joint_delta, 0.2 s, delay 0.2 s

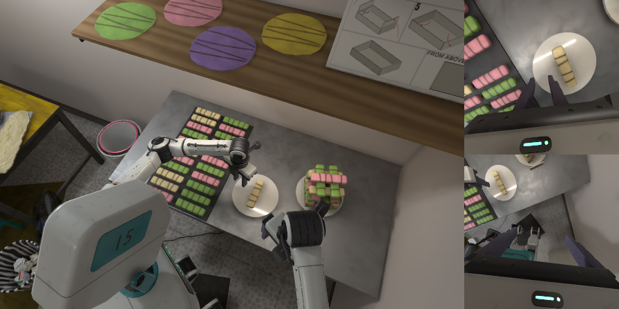R joints 140 36 -100 90 -49 109 -122, 384 -180 412, 0 0 -100, 0 -100 0, 128. L joints 70 31 -63 86 71 -104 59, 518 179 85, 0 0 -100, 18 -98 0, 36. Torso joints 338. Base. Camera 212 -228 1175, 28 42 -86, 80 -60 -3

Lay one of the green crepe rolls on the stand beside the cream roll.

L484603503569531512215500 B500500500
